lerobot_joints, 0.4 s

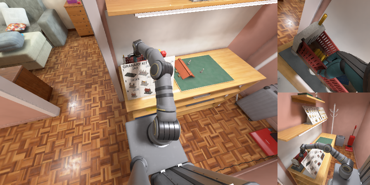R joints 16 57 31 53 -33 55 10, 649 -10 139, -27 -5 -96, 96 1 -27, 1, tips 14 32 105, 19 45 105, 3 45 105. Torso joints 578. Base. Head -15 58. Camera 7 141 716, 51 -14 -85, -26 -97 0
{"j1.pos": 15.7, "j2.pos": 57.2, "j3.pos": 30.5, "j4.pos": 52.7, "j5.pos": -32.7, "j6.pos": 55.1, "j7.pos": 9.8, "grip.pos": 1, "thumb_x.pos": 13.6, "thumb_y.pos": 32.1, "thumb_z.pos": 104.8, "index_x.pos": 18.8, "index_y.pos": 45.3, "index_z.pos": 105.1, "middle_x.pos": 3.1, "middle_y.pos": 45.2, "middle_z.pos": 104.6, "t1.pos": 577.9, "forward.pos": 0.0, "left.pos": 0.0, "turn_left.pos": 0.0, "pan.pos": -15.0, "tilt.pos": 57.9}

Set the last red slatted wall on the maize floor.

{"j1.pos": 15.6, "j2.pos": 57.7, "j3.pos": 30.3, "j4.pos": 53.0, "j5.pos": -32.8, "j6.pos": 54.4, "j7.pos": 10.0, "grip.pos": 0, "thumb_x.pos": 12.5, "thumb_y.pos": 32.0, "thumb_z.pos": 104.8, "index_x.pos": 18.7, "index_y.pos": 45.2, "index_z.pos": 106.1, "middle_x.pos": 3.1, "middle_y.pos": 44.1, "middle_z.pos": 104.6, "t1.pos": 577.8, "forward.pos": 0.0, "left.pos": 0.0, "turn_left.pos": 0.0, "pan.pos": -15.0, "tilt.pos": 57.9}
